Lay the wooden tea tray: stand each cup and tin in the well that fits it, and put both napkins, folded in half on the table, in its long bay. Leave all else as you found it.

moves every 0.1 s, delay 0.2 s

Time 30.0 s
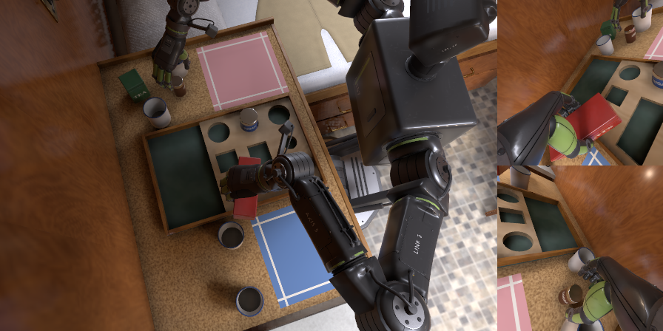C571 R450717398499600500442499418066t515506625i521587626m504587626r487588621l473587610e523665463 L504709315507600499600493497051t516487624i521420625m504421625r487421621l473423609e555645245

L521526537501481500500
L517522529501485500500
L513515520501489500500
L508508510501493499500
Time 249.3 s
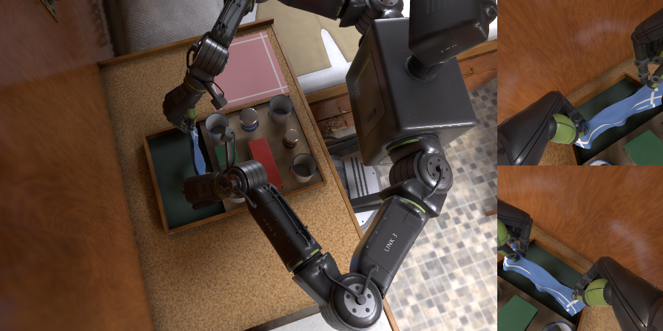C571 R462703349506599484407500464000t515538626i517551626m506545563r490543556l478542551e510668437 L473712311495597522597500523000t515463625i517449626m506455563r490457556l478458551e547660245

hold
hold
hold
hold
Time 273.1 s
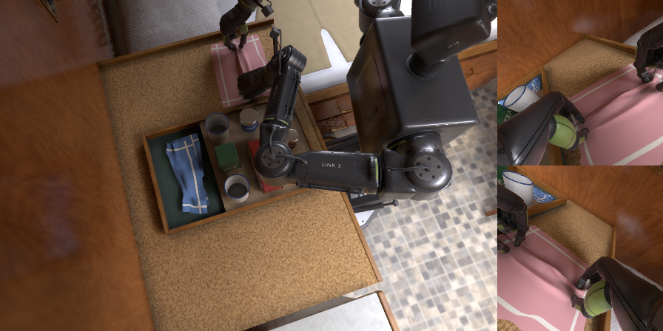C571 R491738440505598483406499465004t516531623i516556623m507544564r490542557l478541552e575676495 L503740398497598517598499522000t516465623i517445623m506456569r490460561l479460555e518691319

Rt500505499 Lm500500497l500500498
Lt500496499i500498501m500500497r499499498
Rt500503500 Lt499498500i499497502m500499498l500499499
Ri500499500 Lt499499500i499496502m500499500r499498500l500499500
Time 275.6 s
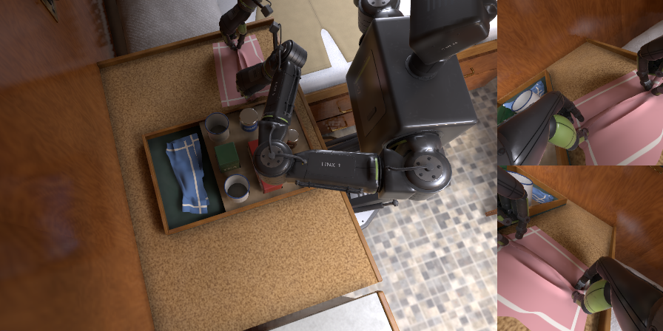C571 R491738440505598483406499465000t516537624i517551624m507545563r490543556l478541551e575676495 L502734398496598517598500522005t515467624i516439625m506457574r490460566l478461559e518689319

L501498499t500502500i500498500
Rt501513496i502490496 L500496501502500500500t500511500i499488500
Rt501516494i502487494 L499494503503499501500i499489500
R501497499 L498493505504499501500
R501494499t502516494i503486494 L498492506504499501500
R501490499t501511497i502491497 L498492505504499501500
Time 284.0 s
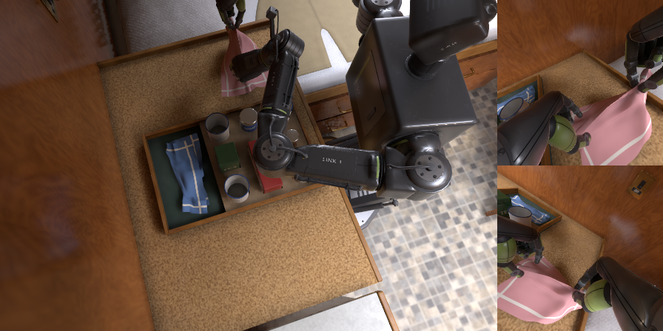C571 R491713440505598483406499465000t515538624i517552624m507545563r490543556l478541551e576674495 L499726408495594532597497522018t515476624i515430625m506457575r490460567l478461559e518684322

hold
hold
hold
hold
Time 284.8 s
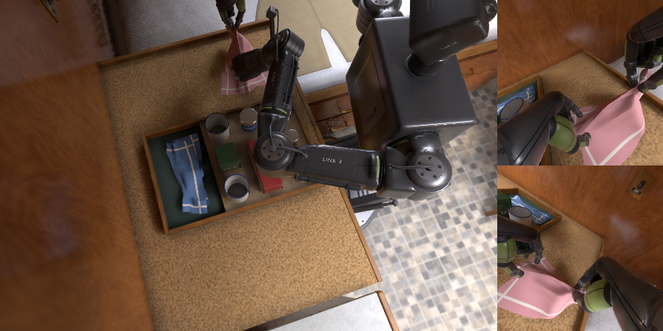C571 R491713440505598483406499465000t515538624i517552624m507545563r490543556l478541551e576674495 L499726408495595532598497522018t515476624i515430625m506457575r490460567l478461559e518684322

L501517498
L502520498
L501519498
L501515498
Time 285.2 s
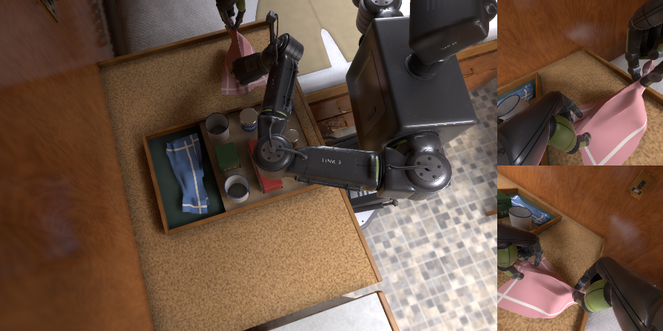C571 R491713440505598483406499465000t515538624i517552624m507545563r490543556l478541551e576674495 L499732408496595532598497522018t515476624i515430625m506457575r490460567l478461559e518688321

L501511498
hold
Le501504501
L501499499
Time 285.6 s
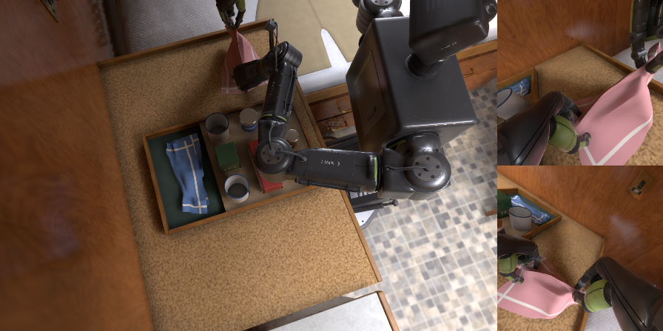C571 R491713440505598483406499465000t515538624i517552625m507545563r490543556l478541551e576674495 L499738407496595532598497522018t515476624i515430625m506457575r490460567l478461559e519691321

hold
hold
hold
hold
hold
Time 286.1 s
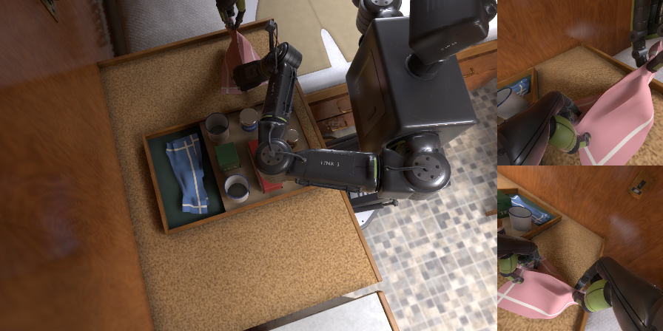C571 R491713440505598483406499465000t515538624i517552625m507545563r490543556l478541551e576674495 L499738407495595532598497522018t515476624i515430625m506457575r490460567l478461559e519692321

hold
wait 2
Lt500496500i500502500
Lt500495500i500504500
Lt500495500
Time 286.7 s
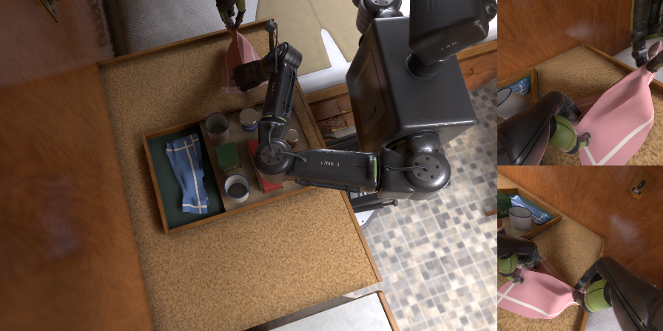C571 R491713440505598483406499465000t515538624i517552625m507545563r490543556l478541551e576674495 L499738407495595532598497522018t515476624i515430625m506457575r490460567l478461559e519692321

Lt500495500i500504500
Lt500496500i500504500
Lt500496500i500504500
Lt500496500i500504500
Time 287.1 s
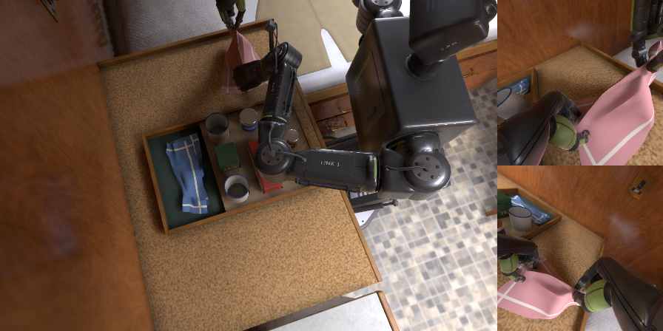C571 R491713440505598483406499465000t515538624i517552625m507545563r490543556l478541551e576674495 L499738407495595532598497522010t515470624i516434625m506457575r490460567l478461559e519692321

Lt500496500i500504500
Lt500496500i500504500
Lt499496500i500505500
Lt499496500i500505500
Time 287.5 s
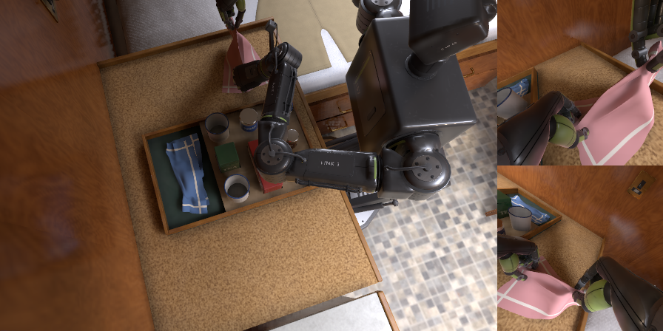C571 R491713440505598483406499465000t515538624i517552625m507545563r490543556l478541551e576674495 L499738407495595532598497522003t515465624i516439625m506457575r490460567l478461559e519692321

Lt500495500i501505500
Lt500495500i500505500
Lt500495500i500505500
Lt500494500i501506499
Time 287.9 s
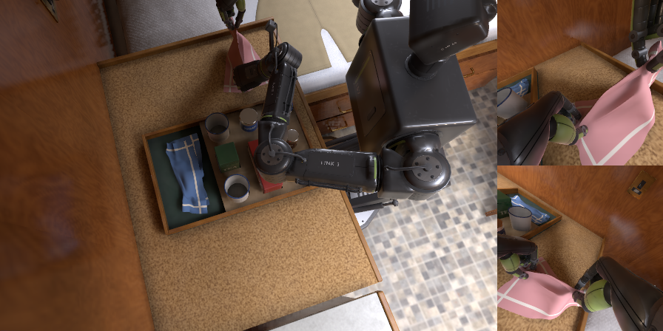C571 R491713440505598483406499465000t515538624i517552625m507545563r490543556l478541551e576674495 L499738407495595532598497522000t515460625i516444626m506457575r490460567l478461559e519692321

Li501507498
Lt501495498r500500499
Lt501486495i502515495m500500498r500500498l501500499
Lt502479492i504522491m500500497r500500497l501500497
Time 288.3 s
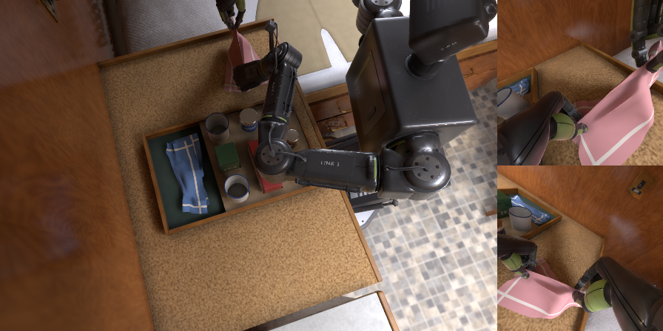C571 R491713440505598483406499465000t515538624i517552625m507545563r490543556l478541551e576674495 L499738407495595532598497522000t514459626i516445626m506457575r490460567l478461559e519692321

Lt502476491i504523490m500500497r500500497
Lm500500497r500500497l501500497
Lm500500497r500500497
Lm500500497r500500497l500500498
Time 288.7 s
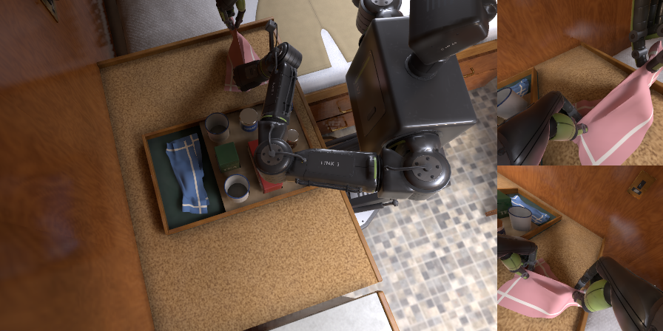C571 R491713440505598483406499465000t515538624i517552625m507545563r490543556l478541551e576674495 L499738407495595532598497522000t515460626i517447626m506456572r490460563l479461556e519692321

L501500499m500500497r500500497l500500498
Lm500500497l500500498
Lm500500497r500499497l500499498
L501499500m500500497l500499498
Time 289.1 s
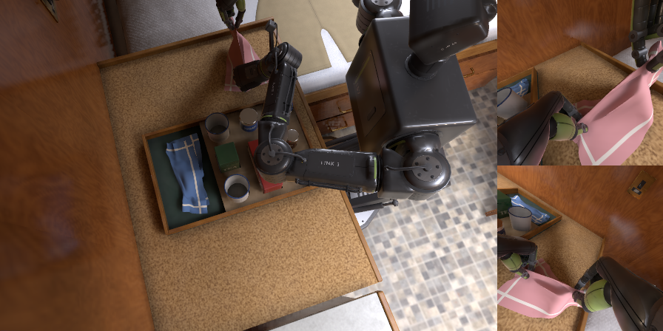C571 R491713440505598483406499465000t515538624i517552625m507545563r490543556l478541551e576674495 L499738407495595532598497522000t515460626i517447626m506456568r490460560l479460554e519692321

Lm500500497
Lm500499498r500499499l500499499
hold
Lm500499499l500499499
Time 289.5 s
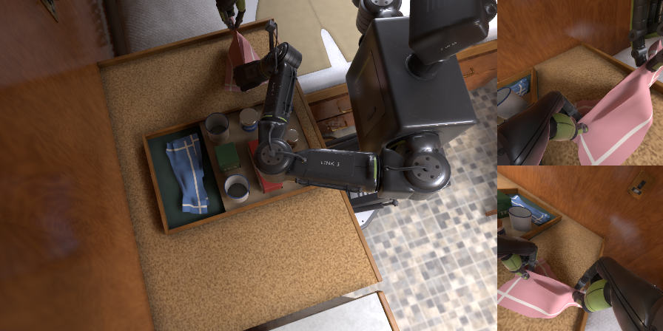C571 R491713440505598483406499465000t515538624i517552625m507545563r490543556l478541551e576674495 L499738408495595532598497522000t515460626i517447626m506456564r490459557l478459552e519692321

Lr499499499
hold
Lr500499499
Lr500499499
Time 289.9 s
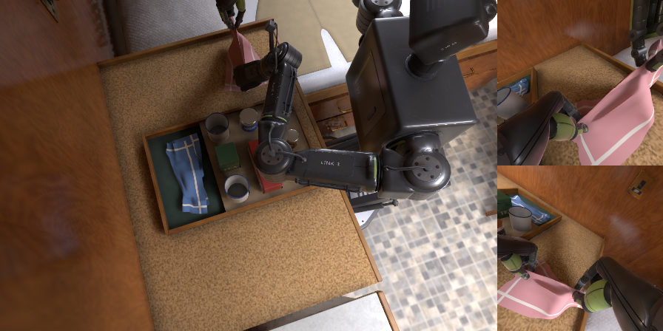C571 R491713440505598483406499465000t515538624i517552625m507545563r490543556l478541551e576674495 L499738408495595532598497522000t515460626i517447626m506455563r490458556l478458551e519692321

hold
hold
hold
hold
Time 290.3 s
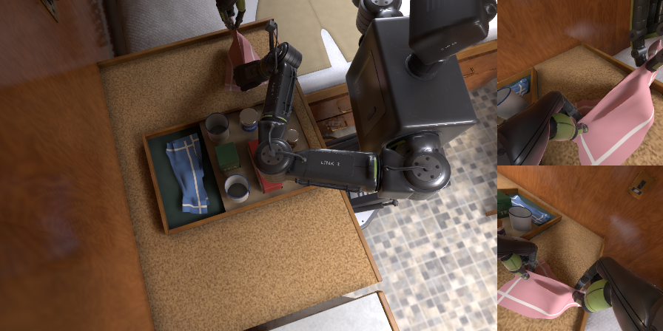C571 R491713440505598483406499465000t515538624i517552624m507545563r490543556l478541551e576674495 L499738408495595532598497522000t515460626i517447626m506455563r490457556l478458551e519692321

hold
hold
hold
hold
hold
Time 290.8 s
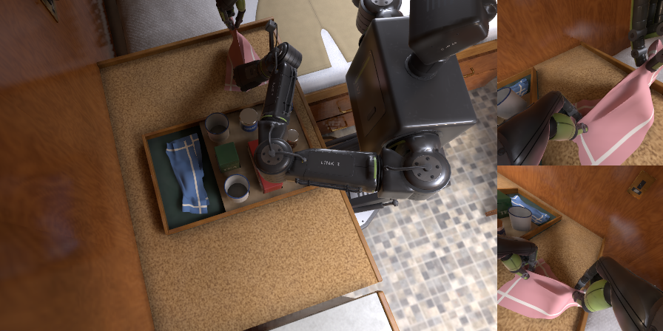C571 R491713440505598483406499465000t515538624i517552624m507545563r490543556l478541551e576674495 L499738408495595532598497522000t515460626i517447626m506455563r490457556l478458551e519692321

hold
hold
hold
hold
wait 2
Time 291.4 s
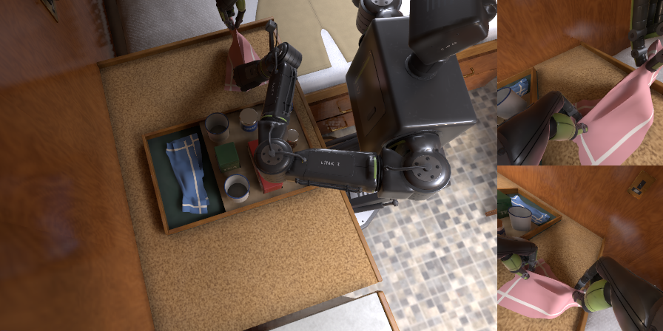C571 R491713440505598483406499465000t515538624i517552624m507545563r490543556l478541551e576674495 L499738408495595532598497522000t515460626i517447626m506455563r490457556l478458551e519692321

hold
hold
hold
hold
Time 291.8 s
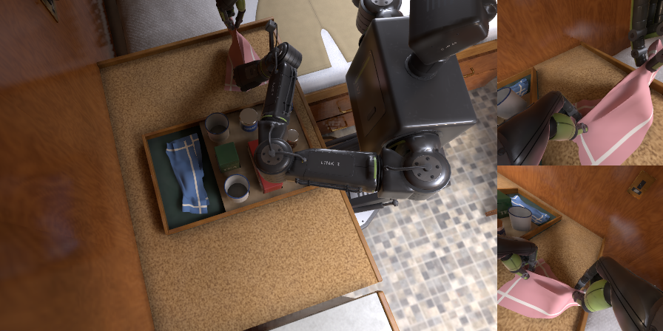C571 R491713440505598483406499465000t515538624i517552624m507545563r490543556l478541551e576674495 L499738408495595532598497522000t515460626i517447626m506455563r490457556l478458551e519692321

hold
hold
hold
hold
hold
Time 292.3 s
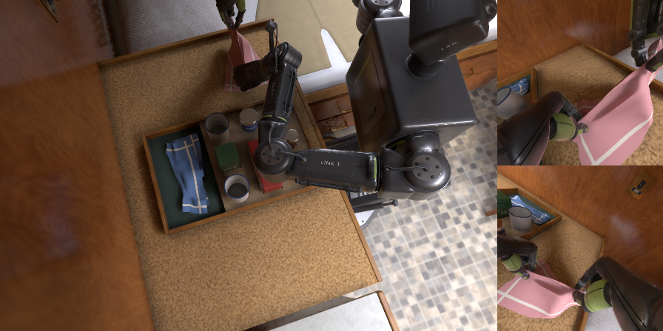C571 R491713440505598483406499465000t515538624i517552624m507545563r490543556l478541551e576674495 L499738408495595532598497522000t515460626i517447626m506455563r490457556l478458551e519692321

hold
hold
hold
hold
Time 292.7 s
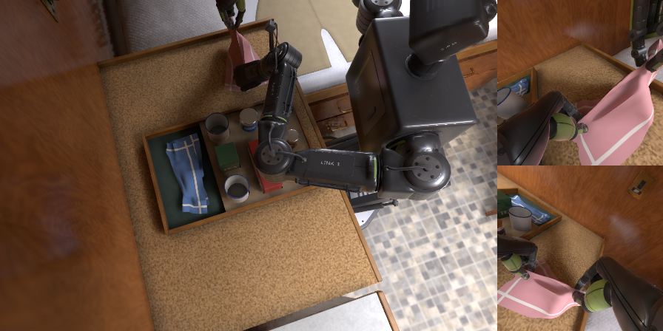C571 R491713440505598483406499465000t515538624i517552624m507545563r490543556l478541551e576674495 L499738408495595532598497522000t515460626i517447626m506455563r490457556l478458551e519692321

hold
hold
hold
hold
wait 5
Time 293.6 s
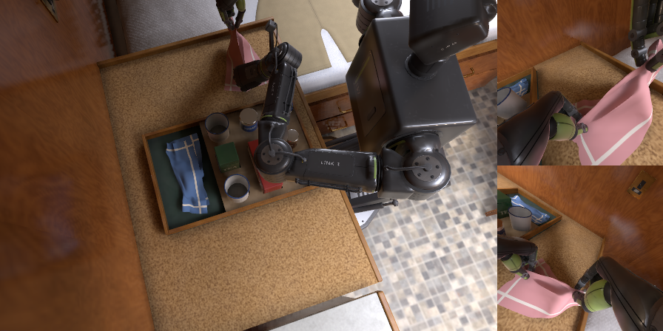C571 R491713440505598483406499465000t515538624i517552624m507545563r490543556l478541551e576674495 L499738408495595532598497522000t515460626i517447626m506455563r490457556l478458551e519692321

hold
hold
hold
hold
hold
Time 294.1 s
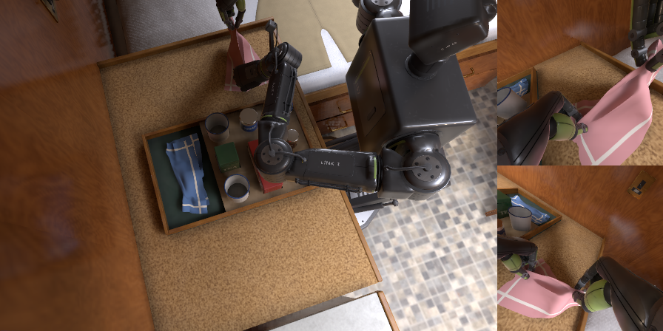C571 R491713440505598483406499465000t515538624i517552625m507545563r490543556l478541551e576674495 L499738408495595532598497522000t515460626i517447626m506455563r490457556l478458551e519692321

hold
hold
hold
hold
hold
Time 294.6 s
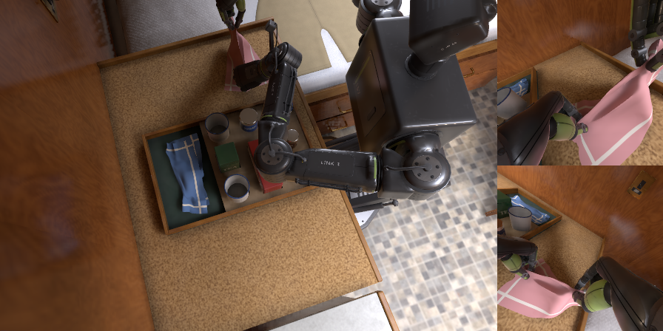C571 R491713440505598483406499465000t515538624i517552625m507545563r490543556l478541551e576674495 L499738408495595532598497522000t515460626i517447626m506455563r490457556l478458551e519692321

hold
hold
hold
hold
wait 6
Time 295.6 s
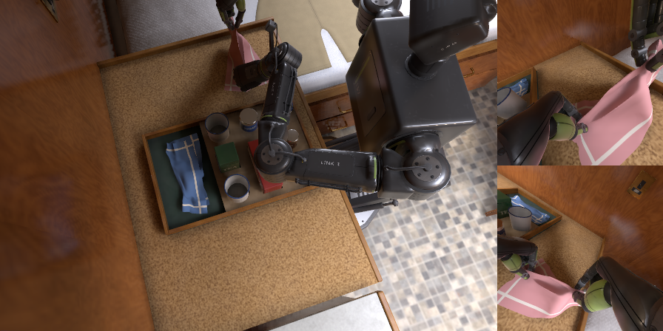C571 R491713440505598483406499465000t515538624i517552625m507545563r490543556l478541551e576674495 L499738408495595532598497522000t515460626i517447626m506455563r490457556l478458551e519692321

hold
hold
hold
hold
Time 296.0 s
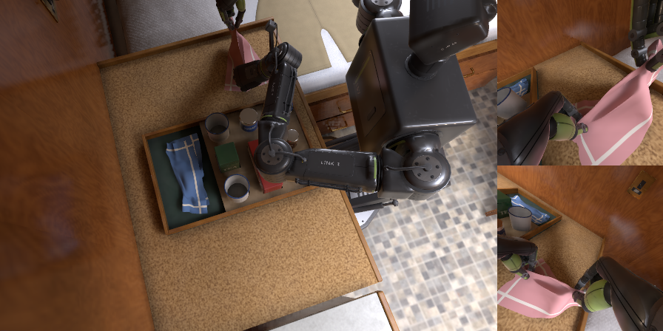C571 R491713440505598483406499465000t515538624i517552625m507545563r490543556l478541551e576674495 L499738408495595532598497522000t515460626i517447626m506455563r490457556l478458551e519692321

hold
hold
hold
hold
hold
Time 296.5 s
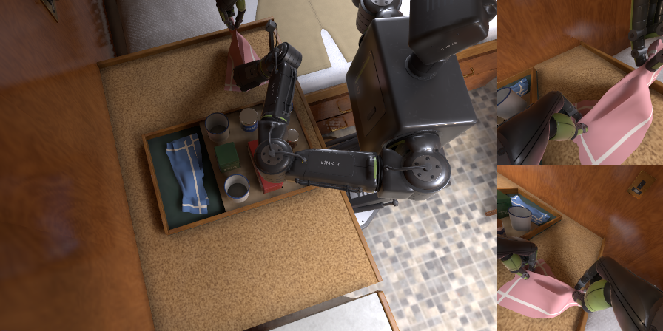C571 R491713440505598483406499465000t515538624i517552625m507545563r490543556l478541551e576674495 L499738408495595532598497522000t515460626i517447626m506455563r490457556l478458551e519692321

hold
hold
hold
hold
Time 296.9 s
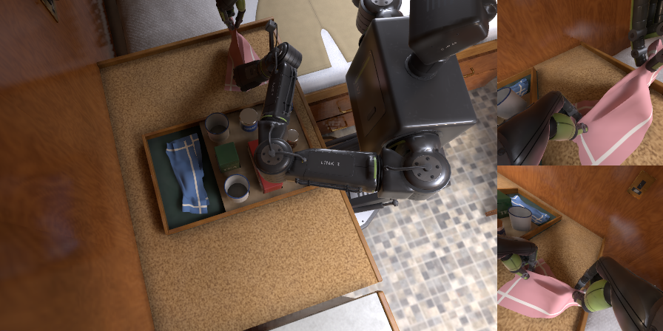C571 R491713440505598483406499465000t515538624i517552625m507545563r490543556l478541551e576674495 L499738408495595532598497522000t515460626i517447626m506455563r490457556l478458551e519692321

hold
hold
hold
hold
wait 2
